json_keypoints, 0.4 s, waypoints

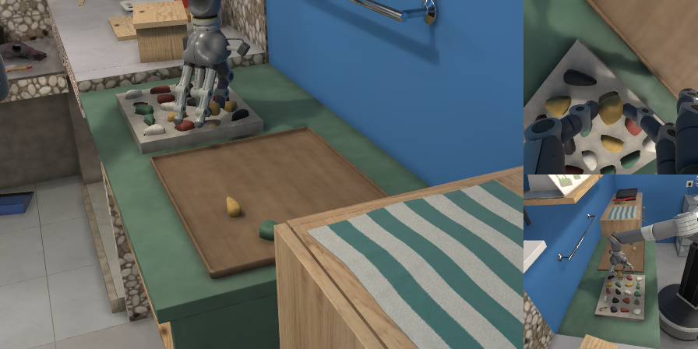R 619 -197 78, 0 0 -100, -100 3 0, 32, tips 0 -29 175, 30 106 172, 0 26 178, -30 98 176. Base. Camera -622 -1006 628, 78 44 -45, 46 -88 -5
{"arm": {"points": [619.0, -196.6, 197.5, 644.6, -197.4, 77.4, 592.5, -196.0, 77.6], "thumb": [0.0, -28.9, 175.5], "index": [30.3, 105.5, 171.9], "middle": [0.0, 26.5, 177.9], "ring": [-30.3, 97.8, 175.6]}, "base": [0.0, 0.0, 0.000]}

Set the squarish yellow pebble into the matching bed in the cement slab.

{"arm": {"points": [622.1, -191.3, 180.5, 640.2, -192.4, 60.4, 603.0, -190.7, 60.5], "thumb": [0.0, -22.5, 173.5], "index": [30.3, 108.5, 169.7], "middle": [0.0, 15.2, 174.2], "ring": [-30.3, 97.8, 175.7]}}
